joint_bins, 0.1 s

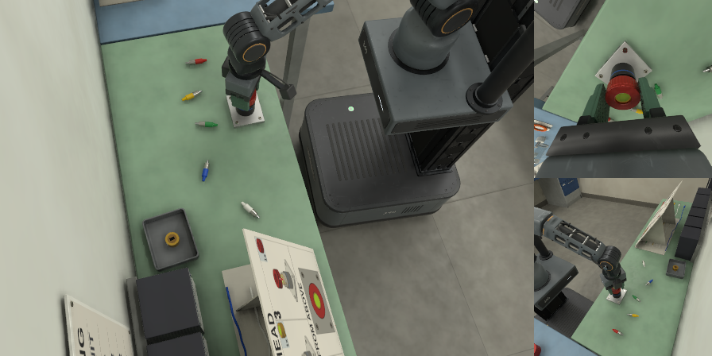R joints -16 29 93 0 59 46, 529 134 71, 0 0 -100, 51 86 0, 46. Torso joints 430. Camera 628 717 1009, -11 -37 -92, -99 16 5

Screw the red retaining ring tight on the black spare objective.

128 128 128 129 128 168 96 128
